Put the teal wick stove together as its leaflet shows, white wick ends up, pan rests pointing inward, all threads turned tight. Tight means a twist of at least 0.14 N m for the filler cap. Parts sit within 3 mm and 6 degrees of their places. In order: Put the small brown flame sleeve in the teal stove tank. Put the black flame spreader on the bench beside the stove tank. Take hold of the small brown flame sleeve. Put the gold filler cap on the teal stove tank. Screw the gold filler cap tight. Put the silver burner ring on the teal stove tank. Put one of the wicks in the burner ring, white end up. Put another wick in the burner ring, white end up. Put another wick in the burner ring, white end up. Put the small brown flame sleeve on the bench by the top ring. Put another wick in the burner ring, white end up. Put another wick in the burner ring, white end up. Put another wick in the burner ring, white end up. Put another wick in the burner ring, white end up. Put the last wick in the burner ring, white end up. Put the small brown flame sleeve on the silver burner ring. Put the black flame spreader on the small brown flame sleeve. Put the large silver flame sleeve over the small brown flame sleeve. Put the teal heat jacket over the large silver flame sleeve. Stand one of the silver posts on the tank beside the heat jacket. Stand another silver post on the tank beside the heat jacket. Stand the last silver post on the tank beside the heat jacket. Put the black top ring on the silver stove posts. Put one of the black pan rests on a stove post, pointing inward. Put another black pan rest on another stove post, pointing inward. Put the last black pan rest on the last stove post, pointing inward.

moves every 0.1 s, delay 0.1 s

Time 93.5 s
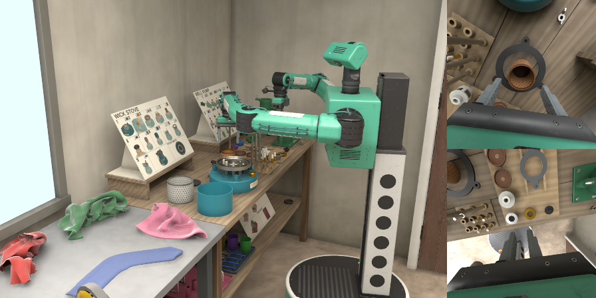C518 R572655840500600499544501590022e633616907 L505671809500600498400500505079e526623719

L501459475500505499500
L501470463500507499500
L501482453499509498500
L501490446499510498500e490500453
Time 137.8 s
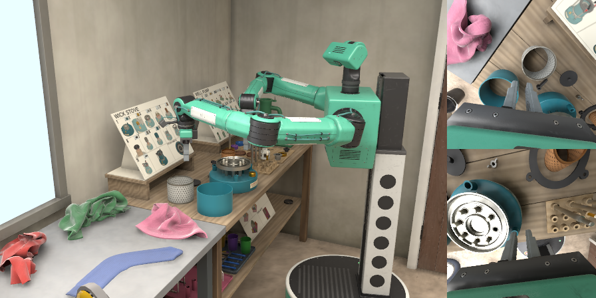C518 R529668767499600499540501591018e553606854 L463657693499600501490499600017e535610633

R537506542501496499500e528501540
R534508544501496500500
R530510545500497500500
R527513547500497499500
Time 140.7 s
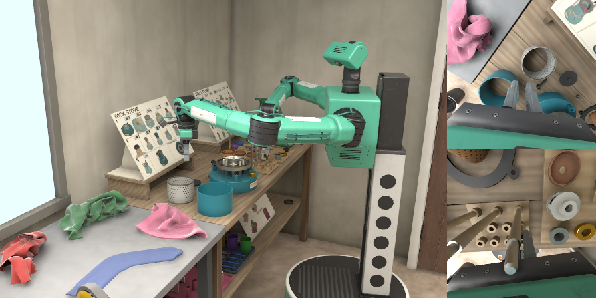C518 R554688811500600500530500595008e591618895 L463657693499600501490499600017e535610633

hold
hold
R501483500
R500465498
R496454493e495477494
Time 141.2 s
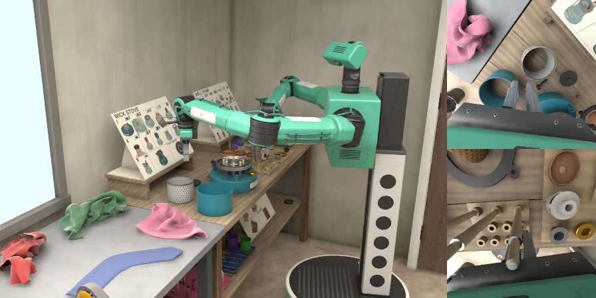C518 R554686811500600500530500595008e591617895 L463657693499600501490499600017e535610633

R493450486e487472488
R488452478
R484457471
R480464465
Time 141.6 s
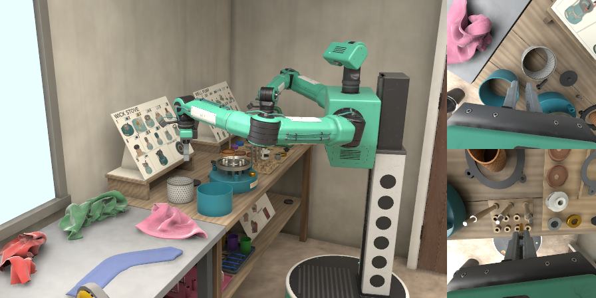C518 R551665805500600500530500595009e587606891 L463657693499600501490499600017e535610633

R478470462
R476477458e464482462
R475484456e465485459
R474490454e466491458
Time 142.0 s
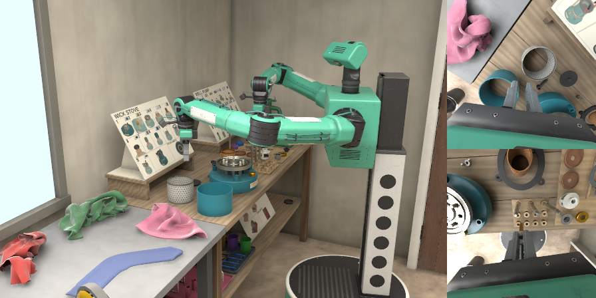C518 R542652789500600500530499595009e572597876 L463657693499600501490499600017e535610633

R474496454e467496456
R474505455e470501457
R474512455
R476519457
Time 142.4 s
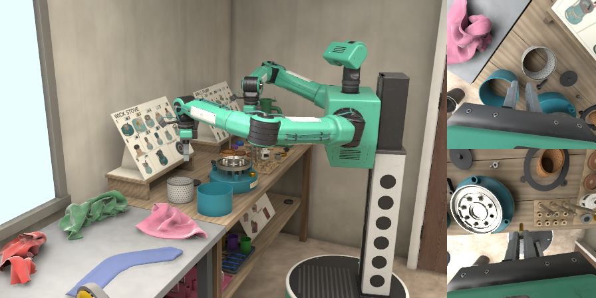C518 R530650769501600501530499595009e558594857 L463657693499600501490499600017e535610633

R479524462
R485526474
R491523485
R496513495
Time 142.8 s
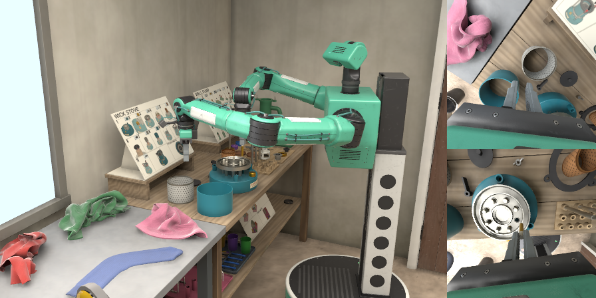C518 R520660752501600501530499595009e549599840 L463657693499600501490499600017e535610633

R499504500
R501500501
hold
hold
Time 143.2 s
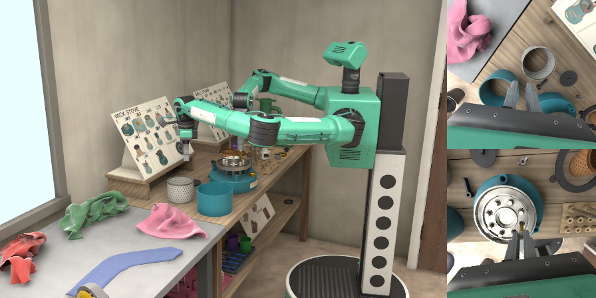C518 R519663750500600500530500595009e547601838 L463657693499600501490499600017e535610633

hold
R501499502
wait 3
R501500502
R501502502
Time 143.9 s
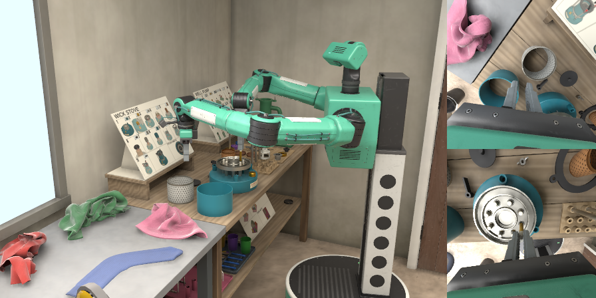C518 R519663750500600500530500595009e547601838 L463657693499600501490499600017e535610633

R501505501499500499500
R502507501
R502511501500500500500
R501515501
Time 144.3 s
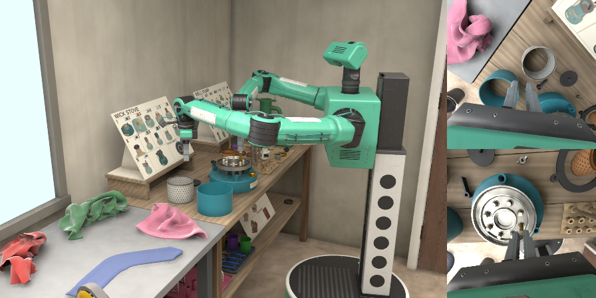C518 R519666751501600499530500595009e547603839 L463657693499600501490499600017e535610633

R501517501
R501517501
R501514501
R501509501
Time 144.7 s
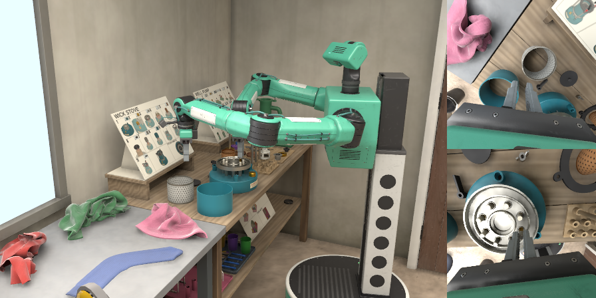C518 R519673751501600500530500595009e546607839 L463657693499600501490499600017e535610633

R502504501
hold
hold
R501500501500500500510
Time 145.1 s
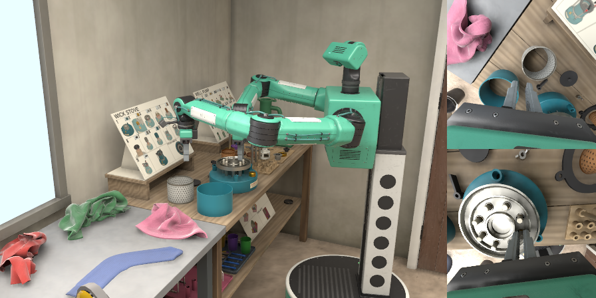C518 R519676751500600500530500595009e546608839 L463657693499600501490499600017e535610633

R501500501500500500509
hold
hold
R501497501
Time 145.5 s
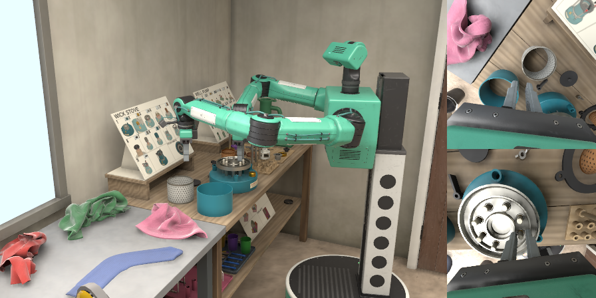C518 R519676751501600500530500595018e546608839 L463657693499600501490499600017e535610633

R501488502
R500480505500500500508
R498481515
R495488528500500500515
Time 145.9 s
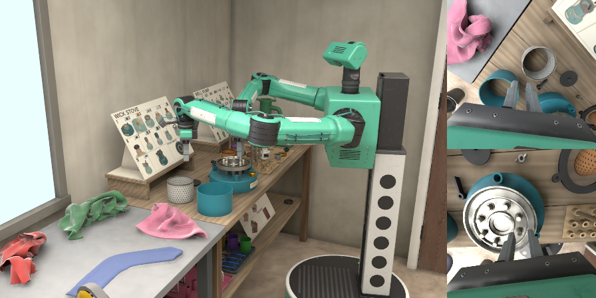C518 R519670752500600500530500595026e547606840 L463657693499600501490499600017e535610633

R492496541
R491502548500500500513
R490506552e517503534
R490509551500500500513
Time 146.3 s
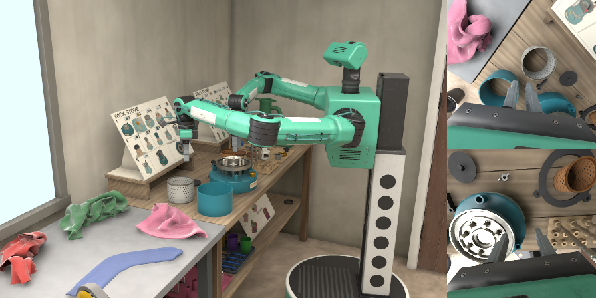C518 R515670770501600500530500595053e552606852 L463657693499600501490499600017e535610633

R490511550
R490513551501500501513
R490513550
R491514549500500500509
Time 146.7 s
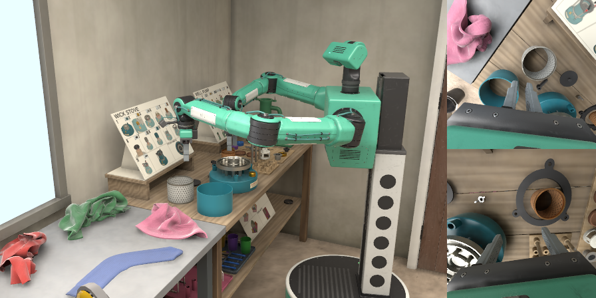C518 R509675792500600500530500596079e561609867 L463657693499600501490499600017e535610633

R492514543500500500500
R493512535
R496506520
hold
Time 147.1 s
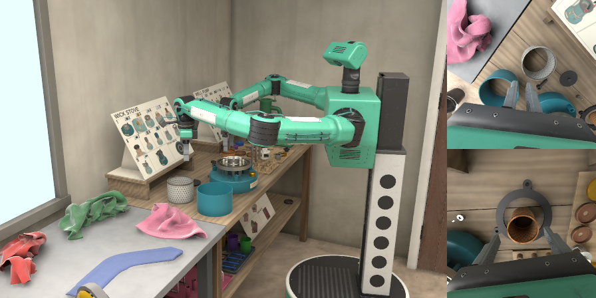C518 R505681809500600500530500596088e568613876 L463657693499600501490499600017e535610633

hold
hold
hold
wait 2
R501499499
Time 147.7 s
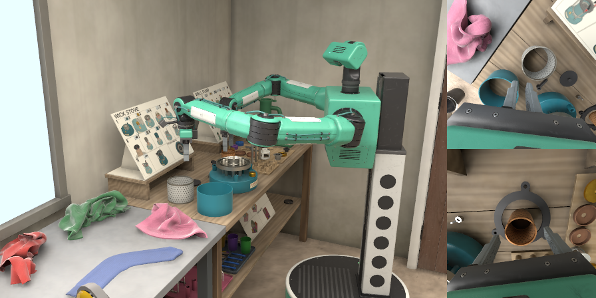C518 R505681810500600500530500596088e569613877 L463657693499600501490499600017e535610633

hold
hold
hold
R502507499
R502516499500500501500
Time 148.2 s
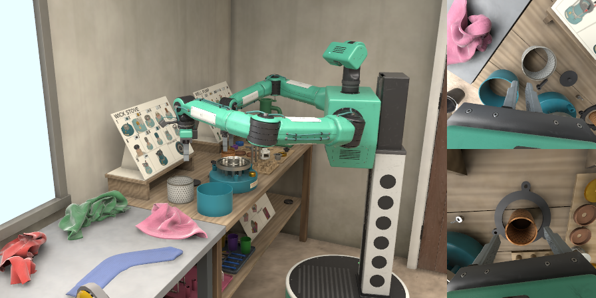C518 R505681809500600500530500596088e568613877 L463657693499600501490499600017e535610633

R501520499
R501518500
R501511500
hold
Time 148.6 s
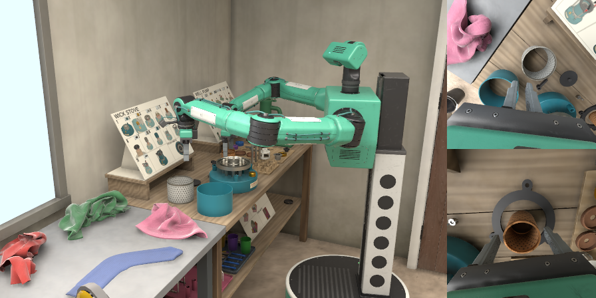C518 R505688809499600500530500596088e568617877 L463657693499600501490499600017e535610633

hold
R501499500500500500460
R501499501500500500460
R501499501500500500460
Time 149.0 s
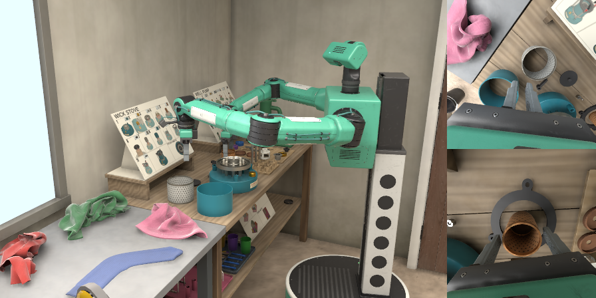C518 R505690809499600500530500596073e568618877 L463657693499600501490499600017e535610633

R501499500500500500490
R501499500500500500490
R501499500500500500490
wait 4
R502486495e497492496
R502471489e495485493
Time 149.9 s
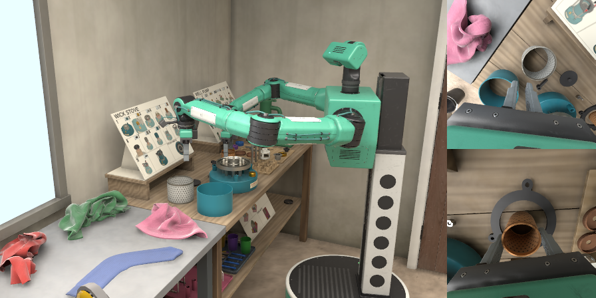C518 R505690809500600500530500596068e568618877 L463657693499600501490499600017e535610633

R502462480e492480488
R503461471e488481483
R504462466
R504465463
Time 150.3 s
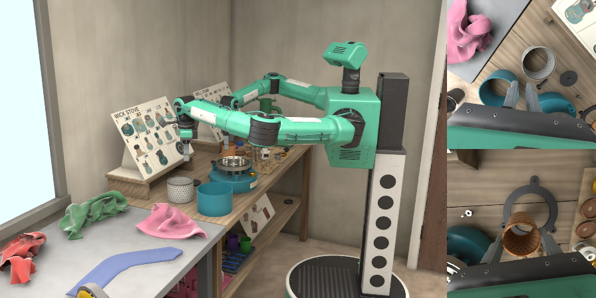C518 R506675801499600500530500596068e565610872 L463657693499600501490499600017e535610633

R504469461
R504471459
R504474456
R504477455
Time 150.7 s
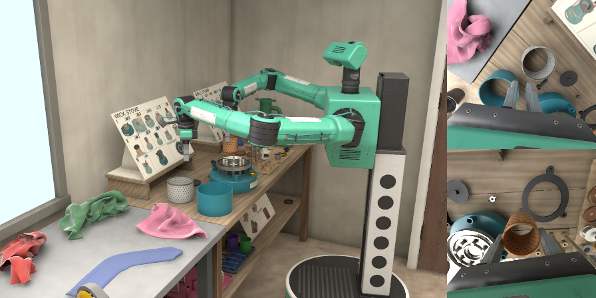C518 R508662784500600500530500595068e558602862 L463657693499600501490499600017e535610633

R505482453
R505487452
R505495452
R505501452499500500500e485498459
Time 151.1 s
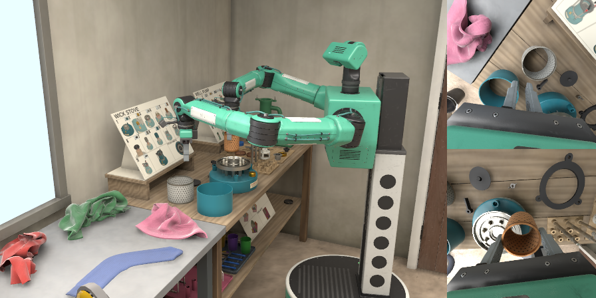C518 R509654763500600500530500596068e551598846 L463657693499600501490499600017e535610633

R505506458
R504509468
R503507483
hold
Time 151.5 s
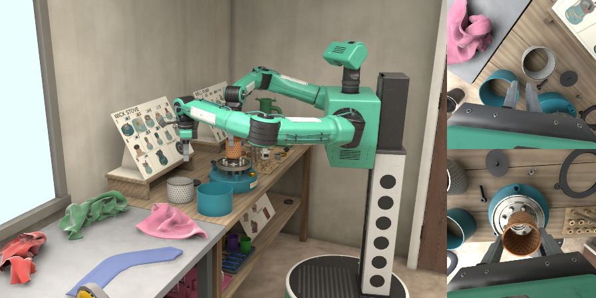C518 R511656744500600500530500596068e546598831 L463657693499600501490499600017e535610633

hold
hold
hold
hold
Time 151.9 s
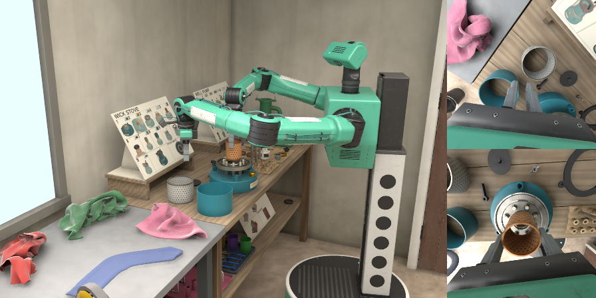C518 R511657743500600500530500596068e546598830 L463657693499600501490499600017e535610633

R501500500
R501502500
R501507501
R502510501
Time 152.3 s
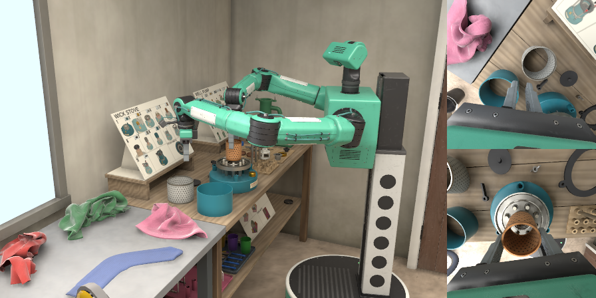C518 R511658743500600500530500596068e546598829 L463657693499600501490499600017e535610633

R502512501
R501512501
R501507501
hold
